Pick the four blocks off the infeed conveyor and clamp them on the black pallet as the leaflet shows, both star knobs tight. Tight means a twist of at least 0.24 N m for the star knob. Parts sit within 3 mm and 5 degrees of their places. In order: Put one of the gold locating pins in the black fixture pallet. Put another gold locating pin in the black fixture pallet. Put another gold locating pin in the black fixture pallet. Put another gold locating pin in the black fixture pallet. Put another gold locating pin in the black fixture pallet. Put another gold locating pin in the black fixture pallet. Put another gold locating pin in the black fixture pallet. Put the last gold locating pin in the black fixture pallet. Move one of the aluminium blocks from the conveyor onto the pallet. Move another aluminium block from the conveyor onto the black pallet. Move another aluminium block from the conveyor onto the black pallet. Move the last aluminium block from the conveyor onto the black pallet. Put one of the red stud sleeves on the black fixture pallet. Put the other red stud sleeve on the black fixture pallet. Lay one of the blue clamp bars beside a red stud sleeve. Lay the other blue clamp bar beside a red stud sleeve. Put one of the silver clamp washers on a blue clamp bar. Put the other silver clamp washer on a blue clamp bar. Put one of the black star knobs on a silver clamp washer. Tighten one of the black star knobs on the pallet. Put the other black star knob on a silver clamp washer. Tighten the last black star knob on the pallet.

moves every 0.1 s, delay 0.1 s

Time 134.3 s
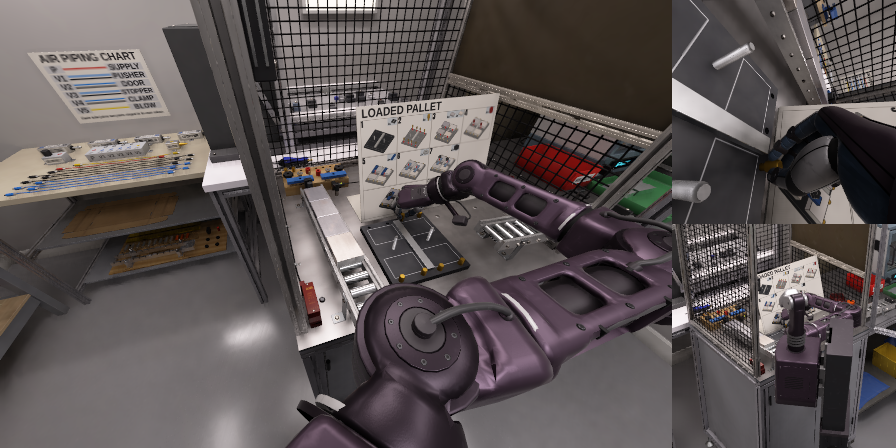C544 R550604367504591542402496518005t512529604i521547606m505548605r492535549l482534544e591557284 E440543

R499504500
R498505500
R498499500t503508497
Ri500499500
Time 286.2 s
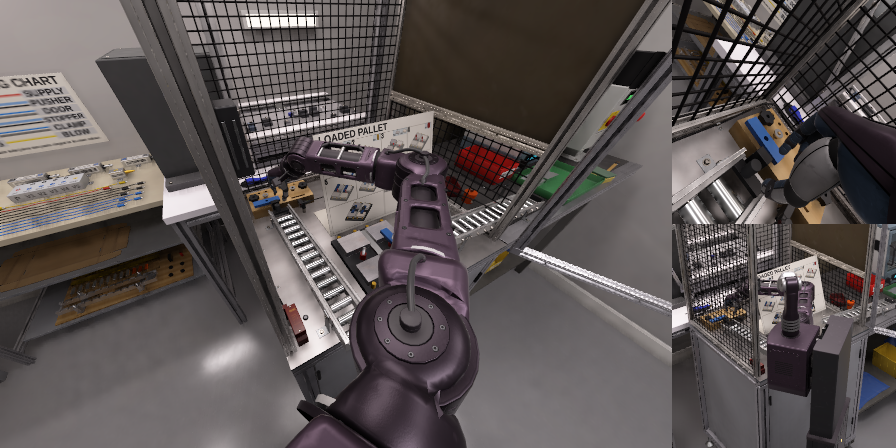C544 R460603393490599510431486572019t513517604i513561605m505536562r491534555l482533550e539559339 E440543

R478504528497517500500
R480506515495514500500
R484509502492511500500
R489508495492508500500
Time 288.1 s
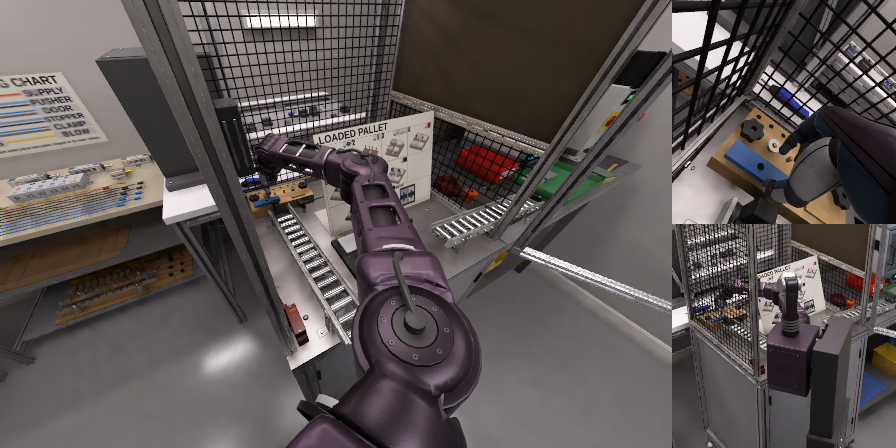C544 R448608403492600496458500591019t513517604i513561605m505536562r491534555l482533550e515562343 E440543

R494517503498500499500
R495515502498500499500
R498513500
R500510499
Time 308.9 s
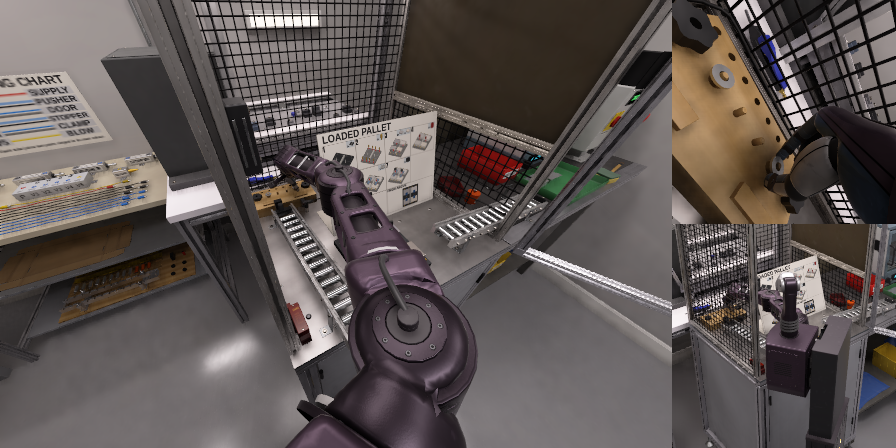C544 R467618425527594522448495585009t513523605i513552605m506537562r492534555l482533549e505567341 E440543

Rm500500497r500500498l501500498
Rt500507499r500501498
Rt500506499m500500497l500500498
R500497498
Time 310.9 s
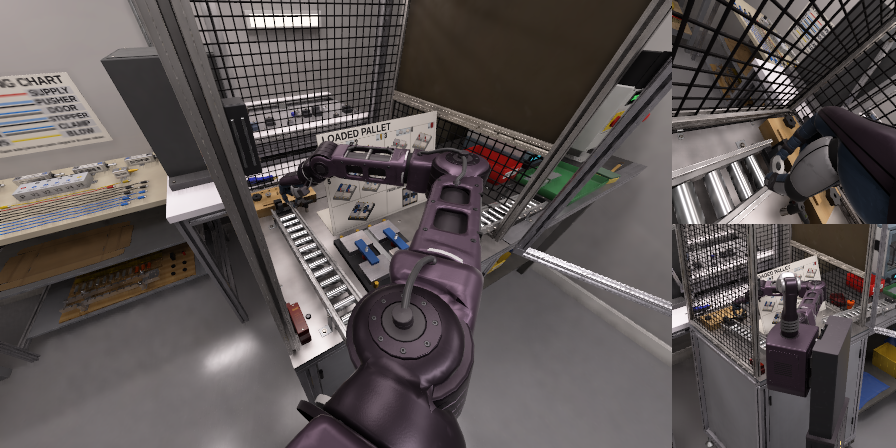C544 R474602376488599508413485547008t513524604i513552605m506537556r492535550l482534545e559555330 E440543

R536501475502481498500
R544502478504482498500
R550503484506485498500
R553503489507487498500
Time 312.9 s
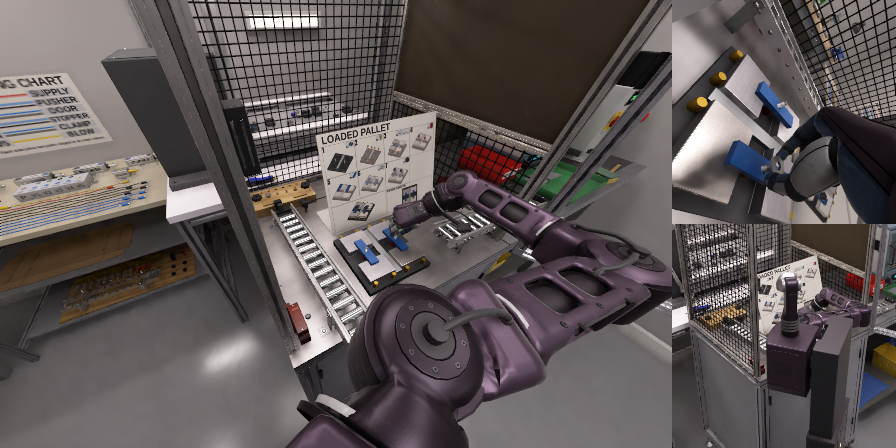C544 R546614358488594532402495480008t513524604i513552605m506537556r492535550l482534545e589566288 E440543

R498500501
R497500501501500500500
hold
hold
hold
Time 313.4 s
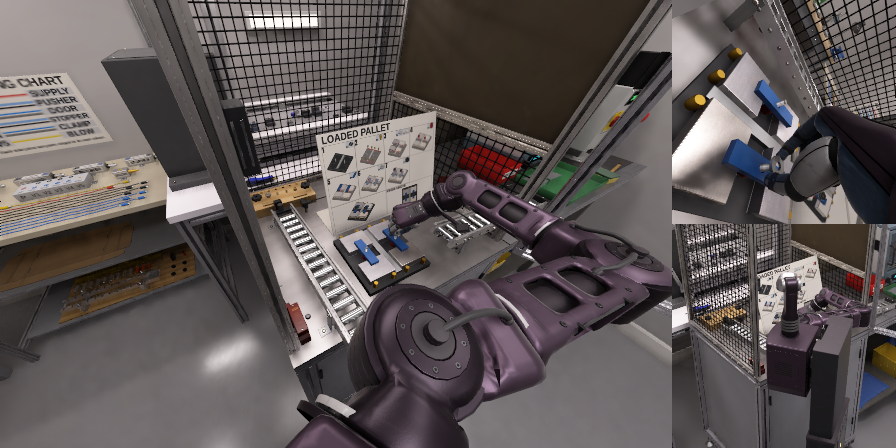C544 R545614359488594533402495480008t513524604i513552605m506537556r492535550l482534545e589566288 E440543

hold
R499500500
R499501500
hold
R498501499
hold
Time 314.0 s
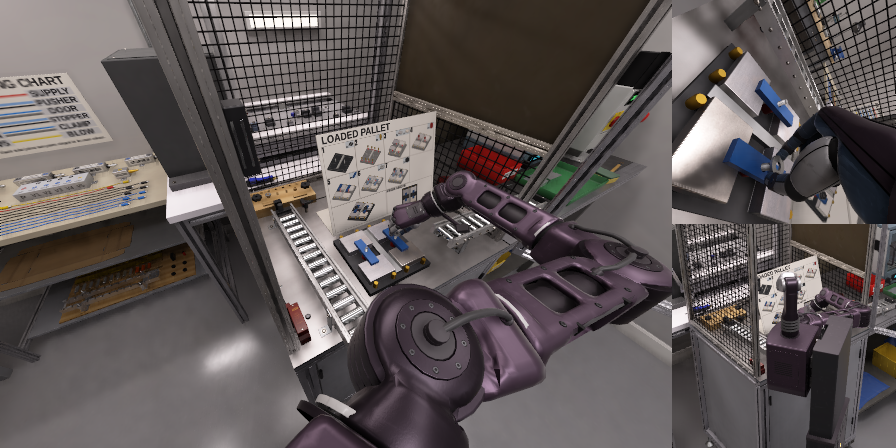C544 R546614359488594533402495480008t513524604i513552605m506537556r492535550l482534545e589566288 E440543

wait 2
R499500500
hold
R499500500
R499501500
R498502499
R498502499
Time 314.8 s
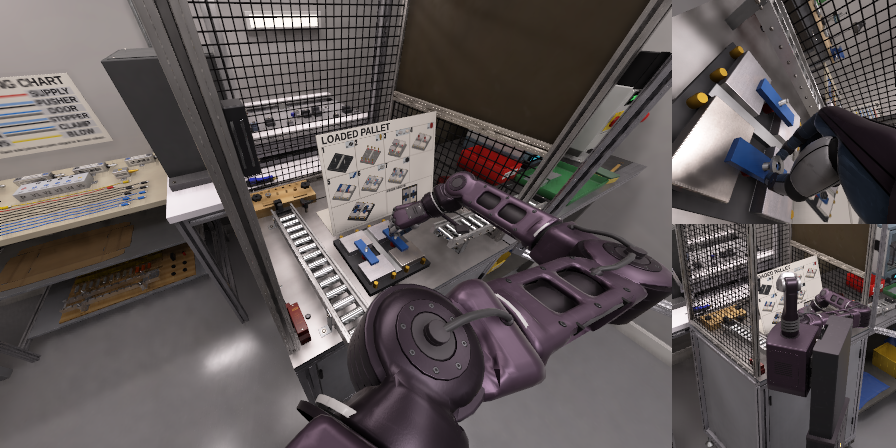C544 R546615359488594533402495480008t513524604i513552605m506537556r492535550l482534545e589567288 E440543

R499503500
R499503500
R498502499
R498501499
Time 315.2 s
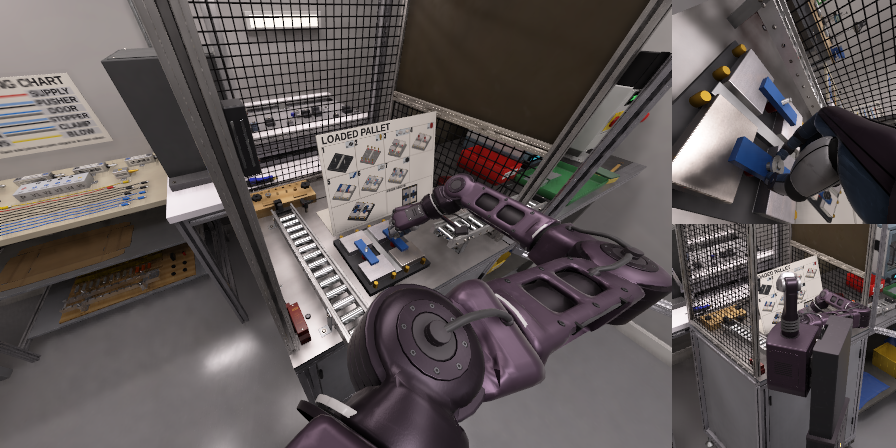C544 R546616359488594533402495480008t513524604i513552605m506537556r492535550l482534545e589567289 E440543

hold
hold
Rt500505499i501495499
R499499500t500502500i500498500
Rt500499500i500501500
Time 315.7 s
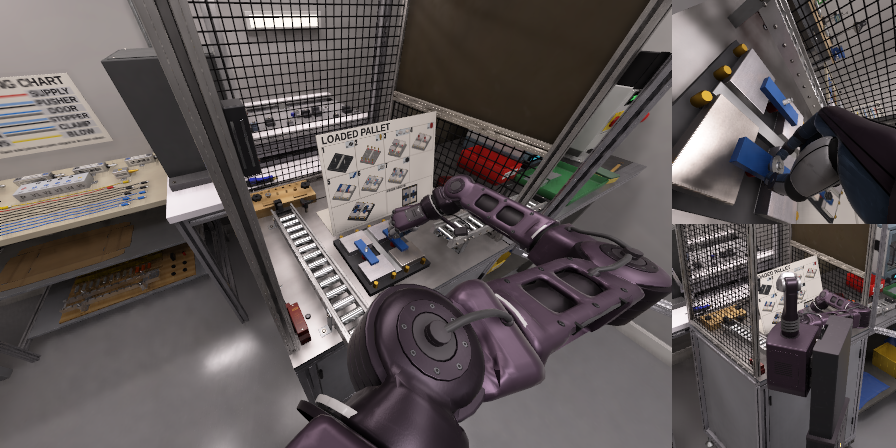C544 R545617359488594533402495480008t513524604i513552605m506537556r492535550l482534545e589567288 E440543

Rt500497500i500503500
Rt500495500i500505500
Rt500493500i500508500m500500502r500499502l500500501
Rt500496500i500506500r500498503l500500502
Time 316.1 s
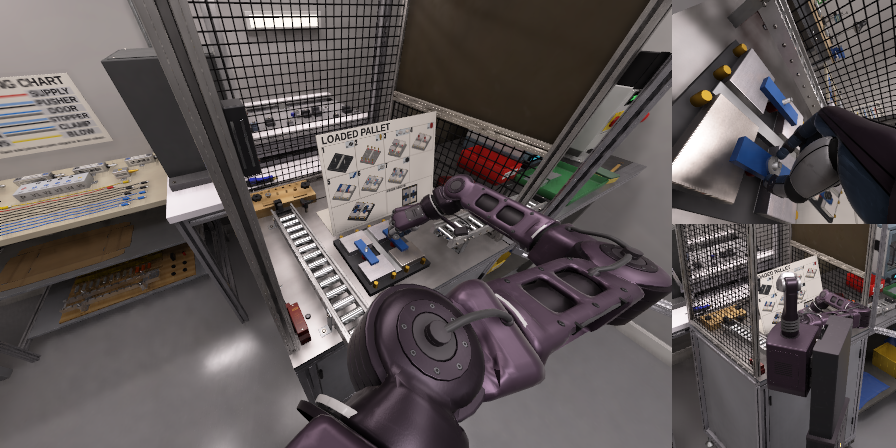C544 R546617359488594533402495480014t513520605i513557606m506537556r492535550l482534545e589567289 E440543

Rl500500502
Rm500500504r500499502l501498503
Rr500500503l501499503
Rm500500503r500500502l500500501
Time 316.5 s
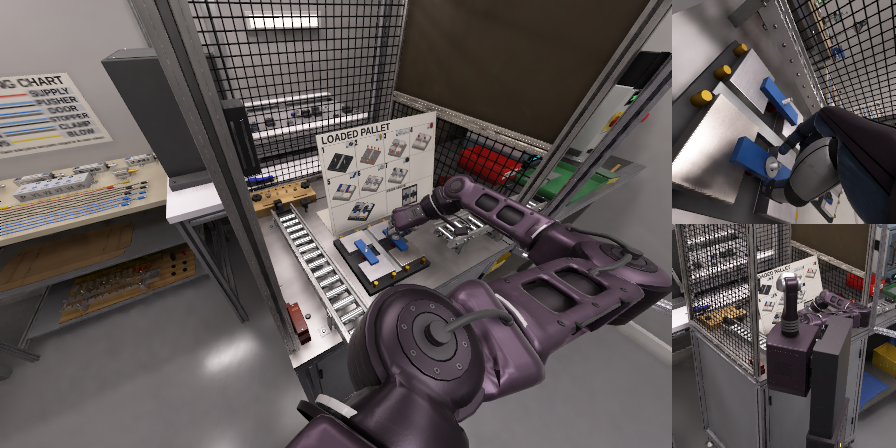C544 R546617359488594533402495480020t513517604i513561606m506537559r492533553l482534547e589567289 E440543

Rl500500501
hold
R499499499m500500501r500500501
R498496499l500500501
R494485499499501500500
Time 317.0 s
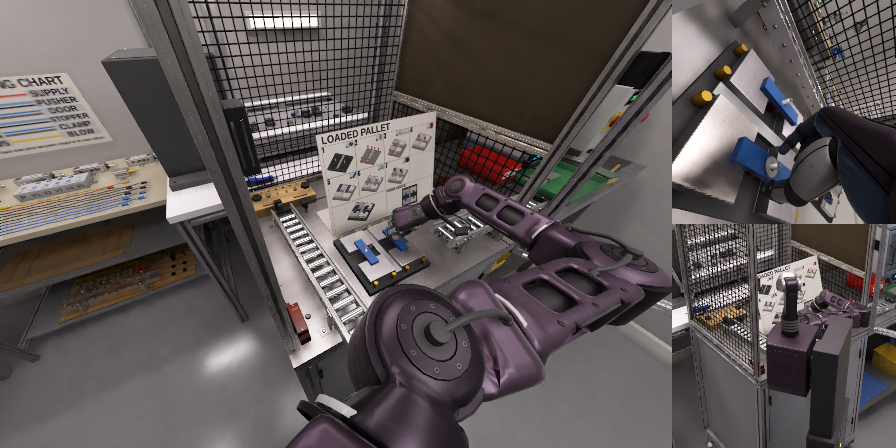C544 R545616359488594533402495480020t513517604i513562606m506537562r492533555l482533550e589567288 E440543

R487476500498502500500
R470477502496505501500
R454484504494508502500
R447491506492509502500
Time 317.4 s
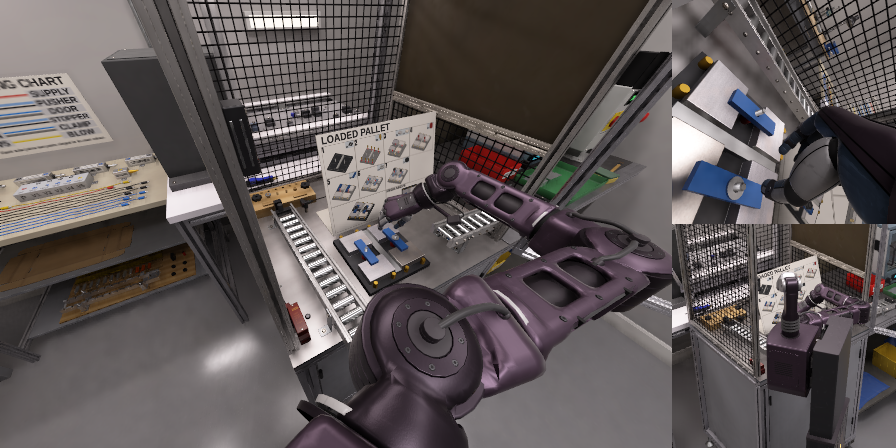C544 R537608360489595529401493486020t513517604i513562606m506537562r492533556l482533550e589563291 E440543

R445494506492510502500
R445495506492511502500
R445495506492511503500
R444495506492510503500
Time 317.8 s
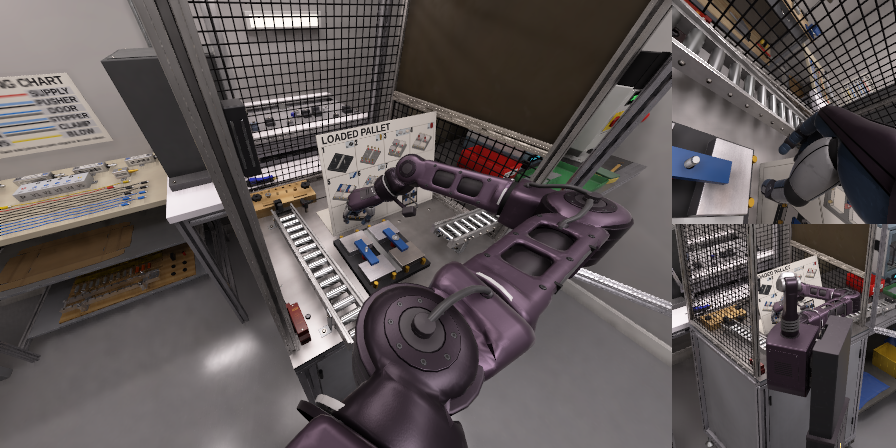C544 R514605363490598519401489502020t513517604i513562606m506537562r492533556l482533550e583557304 E440543

R444495507492510503500
R446495508492512502500
R447495511493513502500
R451496516495515502500
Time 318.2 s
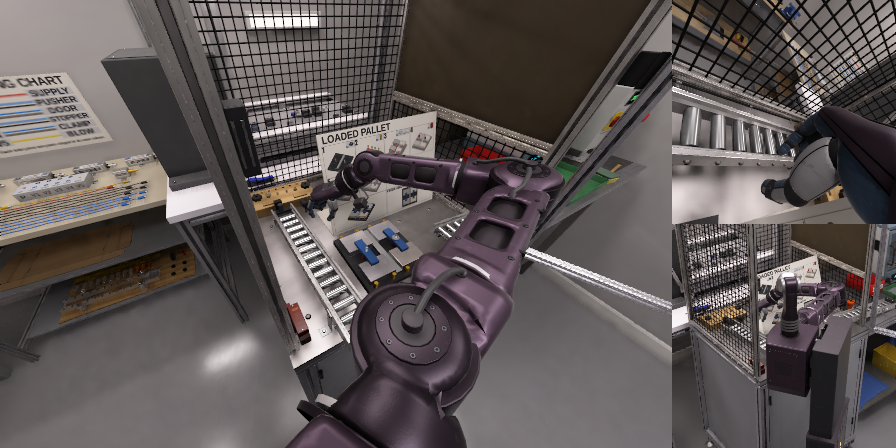C544 R487603367488599507404487523020t513517604i513562606m506537562r492533556l482533550e568553322 E440543

R457497521497518502500
R464498524498519501500
R472499526500519501500
R476499529501520500500
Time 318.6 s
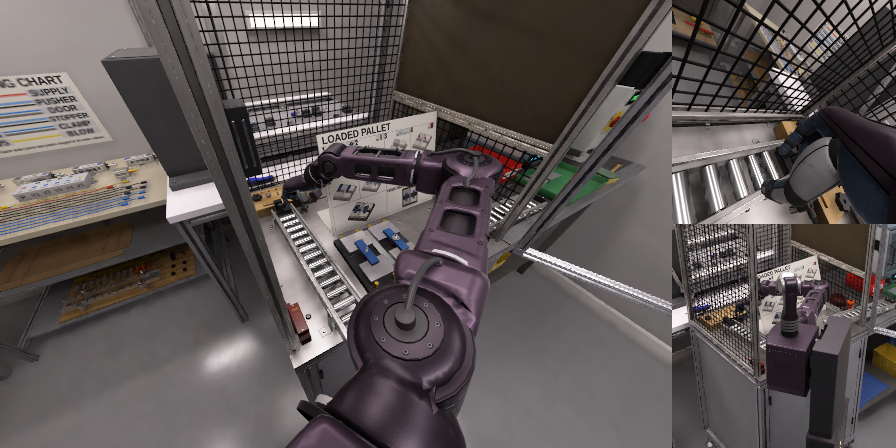C544 R472602378488599506413487548020t513517604i513562606m506537562r492533556l482533550e556556332 E440543

R477499531501520500500
R477500534501520500500
R477501537501519500500
R476501541501519499500
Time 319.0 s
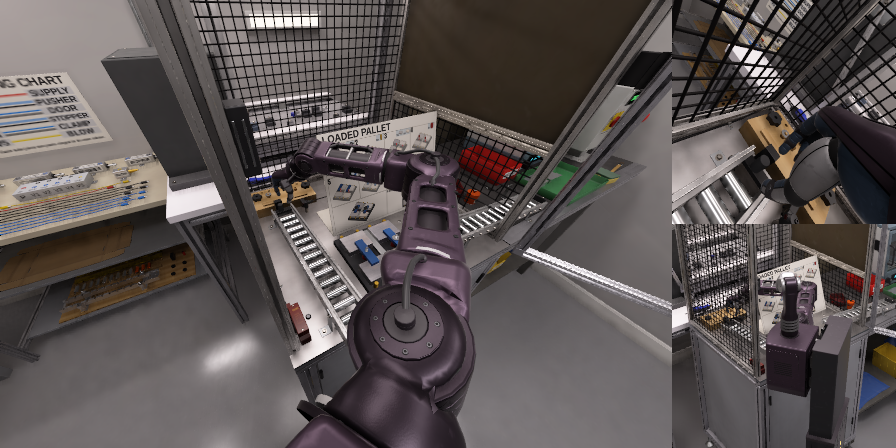C544 R463603390490599508428487568020t513517604i513562606m506537562r492533556l482533550e545559337 E440543

R475502543501519499500e450505511
R473509540500515498500
R472516536500511498500
R477519525499505498500
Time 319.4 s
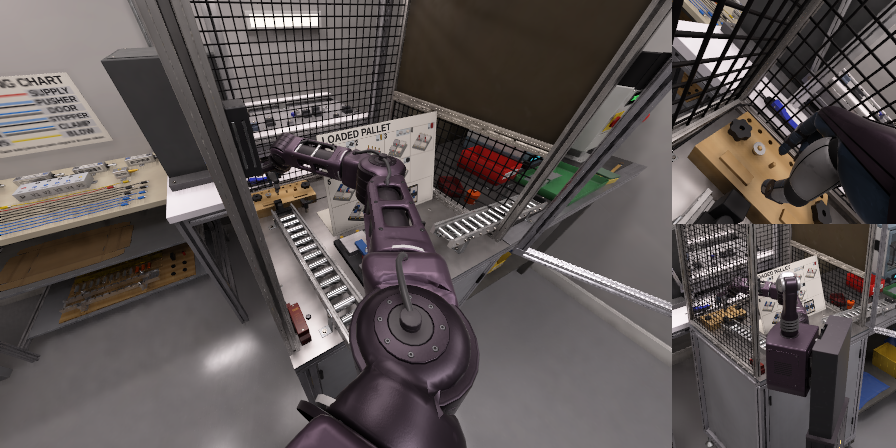C544 R452606408493599508446489584020t513517604i513562606m506537562r492533556l482533550e524562342 E440543

R484516514499501498500
R493508505
R500501501501500499500
hold
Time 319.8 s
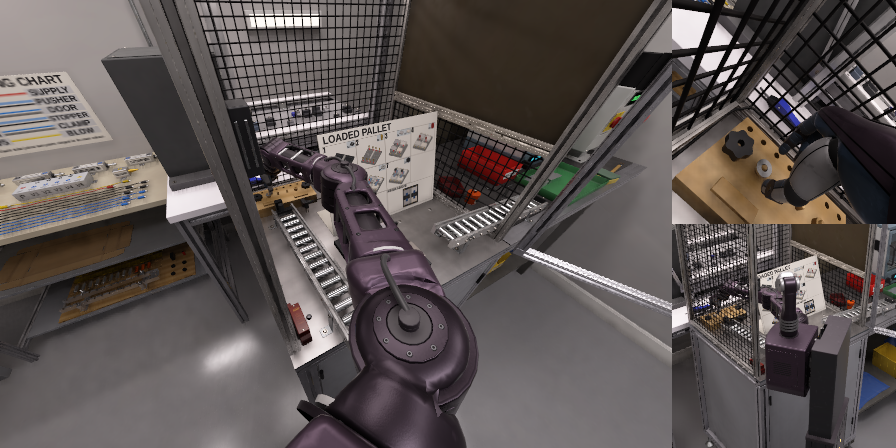C544 R446612414495600507448492585020t513517604i513562606m506537562r492533556l482533550e506565342 E440543

R501499499
hold
hold
R502499498
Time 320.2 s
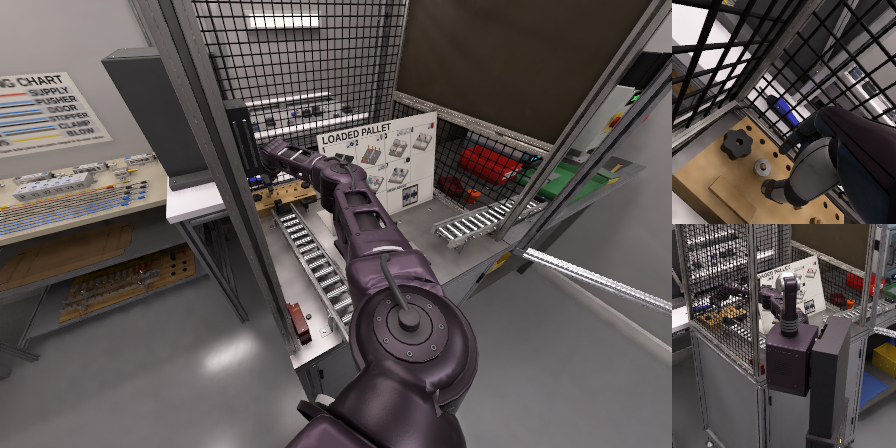C544 R446612414496600507448492585020t513517604i513562606m506537562r492533556l482533550e506565342 E440543

R503499497
hold
hold
hold
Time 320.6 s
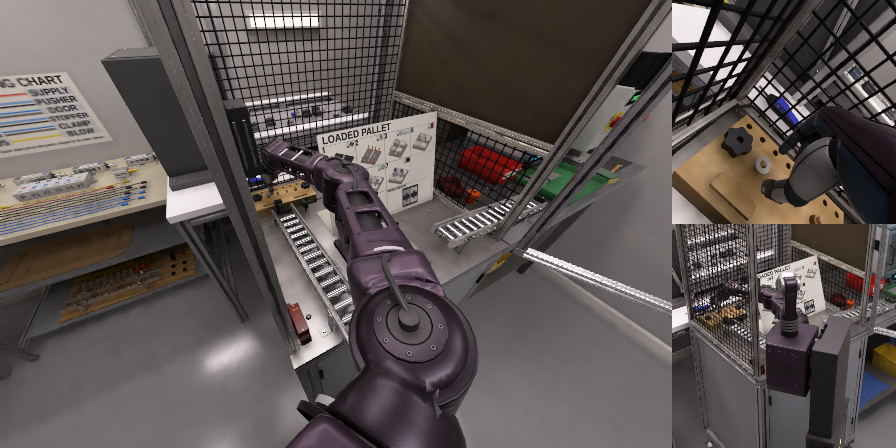C544 R447612414496600507448492585020t513517604i513562606m506537562r492533556l482533550e507565342 E440543

R497503500
R494507502
R494509501
R497509500
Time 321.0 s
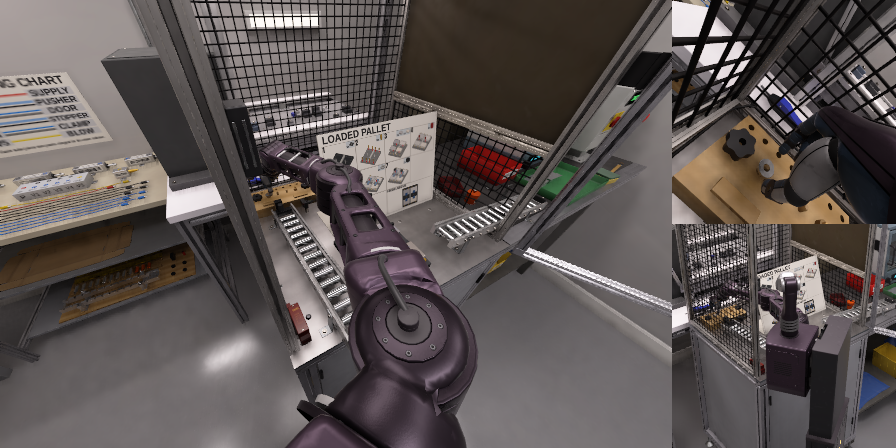C544 R445614415496600507448492585020t513517604i513562606m506537562r492533556l482533550e504566341 E440543

R499509499
R500508499
R500504498
hold
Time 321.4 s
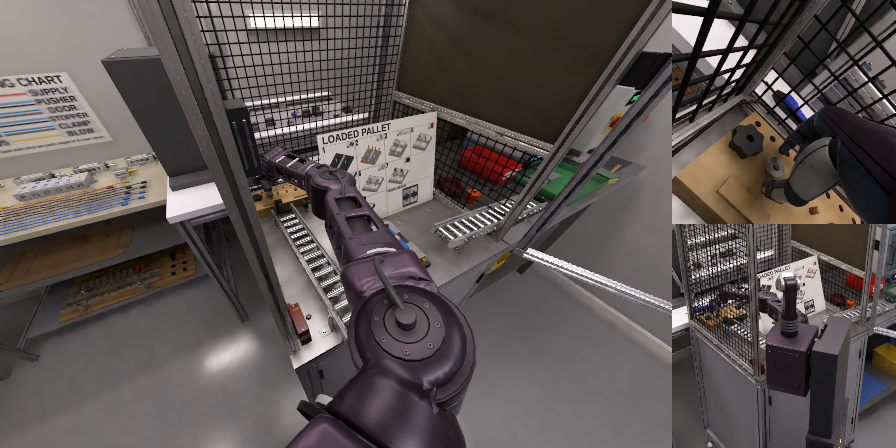C544 R444618415496600507448492585020t513517604i513562606m506537562r492533556l482533550e501568340 E440543

hold
hold
Rt500505500i500494500
hold
Rt500505500i500493500
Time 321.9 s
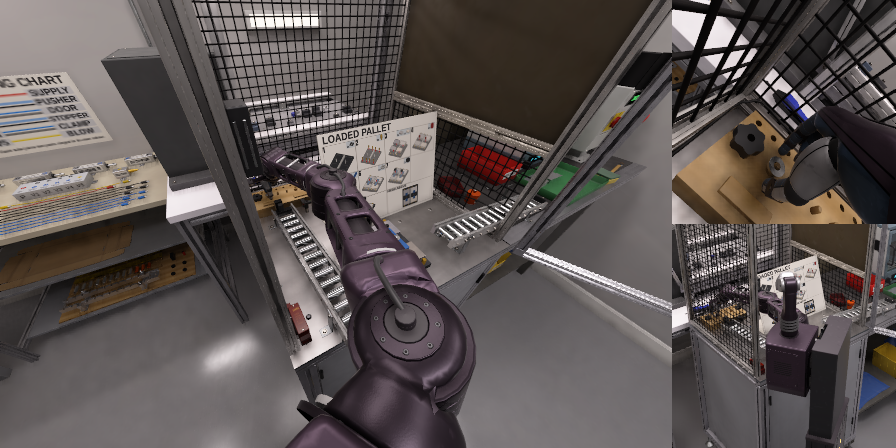C544 R445618415496600507448492585016t513519604i513559606m506537562r492533556l482533550e501568340 E440543

Rt500504500i500493500
Rt500504500i500493500
Rt500504500
Rt500504499i501494498m500500499r500501499l500500499
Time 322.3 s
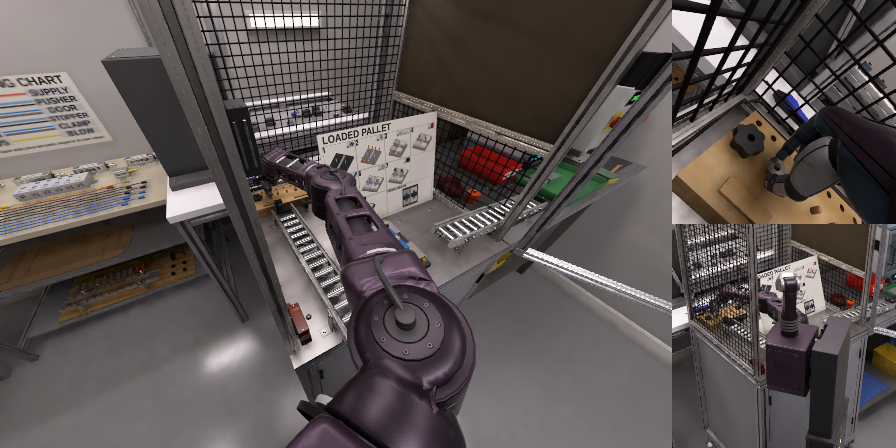C544 R445618415496600507448492585009t513523605i513553606m506537562r492533556l482533550e501568340 E440543

Rt500506498i501493497m500500497r500500498l500500498
Rr500500497l501500498
Rt500509498i501491498m500500497l501500498
Rm500500497r500500498l501500498
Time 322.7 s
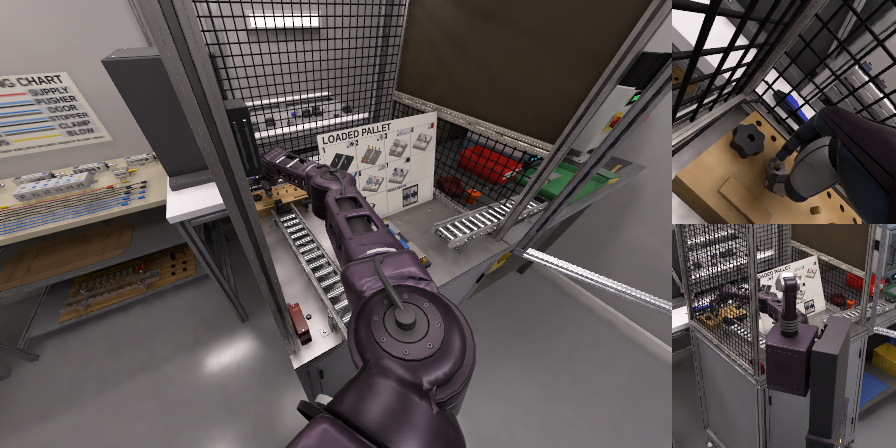C544 R445618415496600507448492585008t513523604i513551605m506537560r492533553l482533548e501568340 E440543

hold
Rt501508499m500500497r500500498l500500498
R501492498
R501481497
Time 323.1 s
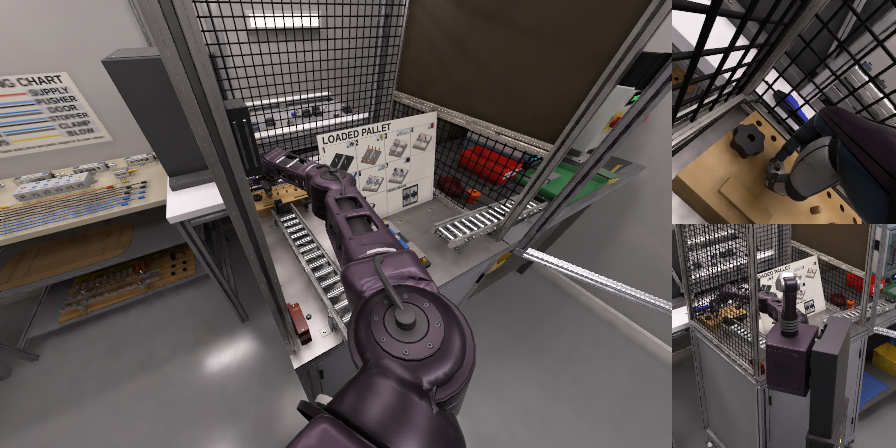C544 R445618415496600507448492585008t512524605i513551606m506537556r492533551l482533546e501568340 E440543

R507471493501501501500
R521467486503502502500
R531472477503499502500r500501499l500501499
R532481467502493502500
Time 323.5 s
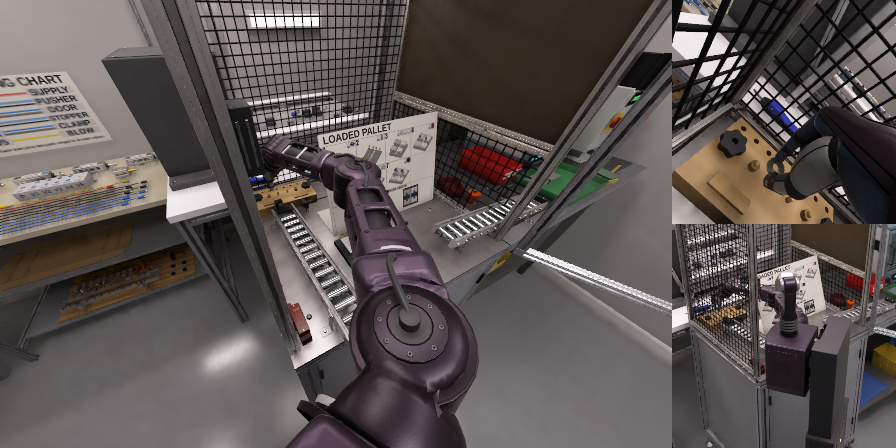C544 R452605410494599511449487585008t513523605i513551606m506537556r492533550l482533545e519563342 E440543

R529489461501487501500
R526494458500483500500
R524498459499482500500
R522499462499482500500
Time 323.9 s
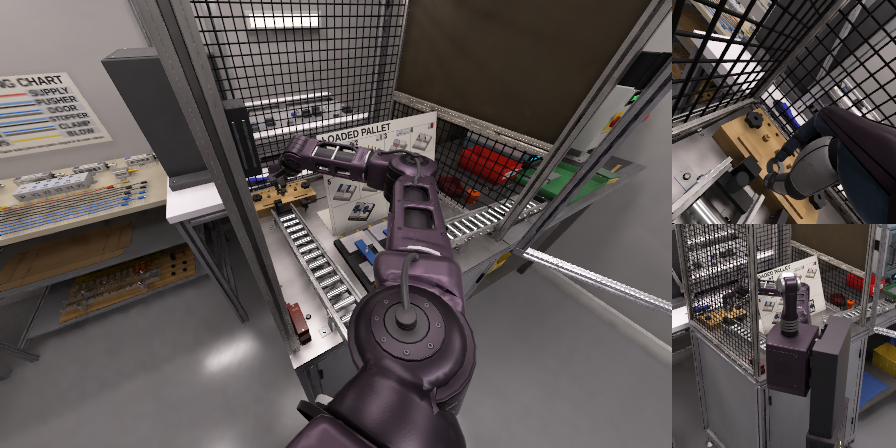C544 R461602395491599511434485573008t513523605i513551606m506537556r492534550l482534545e537560340 E440543

R522500464499481500500
R522500467499481500500
R522500469499482500500
R522500471499482500500e527496486
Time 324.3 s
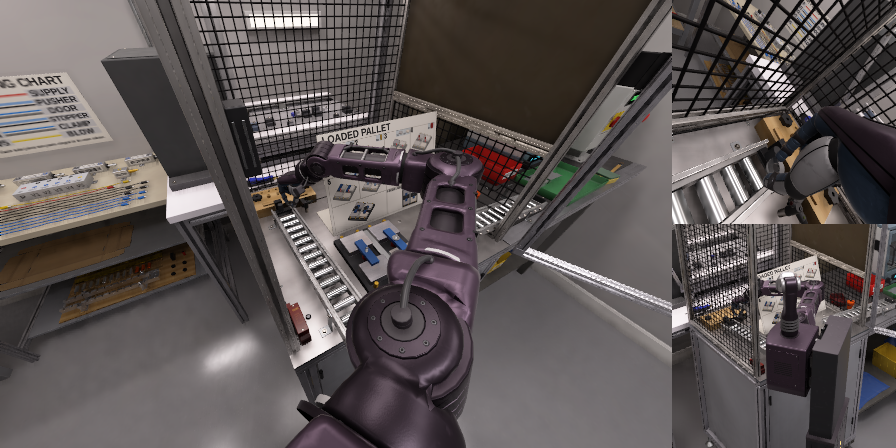C544 R471602380488599508417486553008t513523605i513551606m506537556r492534550l482534545e553556334 E440543

R526500471499482499500e527498484
R532500471499482499500e530497479
R538502471499484499500
R543503473499487499500
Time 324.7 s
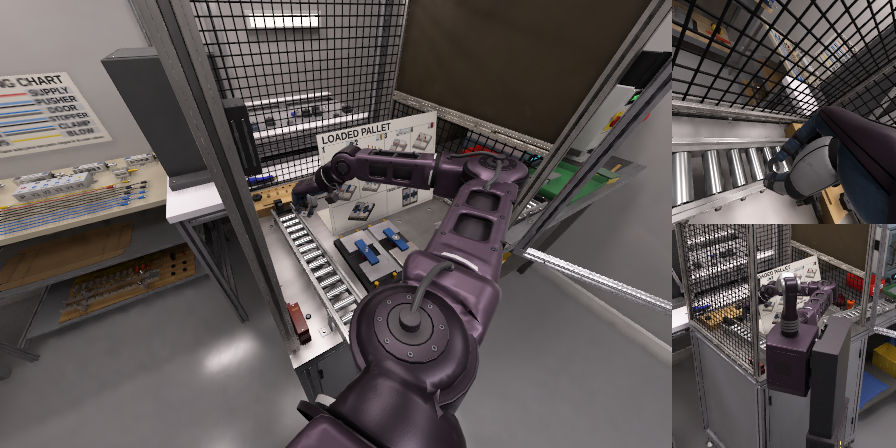C544 R485602365488599504405487527008t513523605i513551606m506537556r492534550l482534545e568554323 E440543

R546502476499490499500
R546503479499492498500
R547504480499493498500
R546503480499493498500e523507467
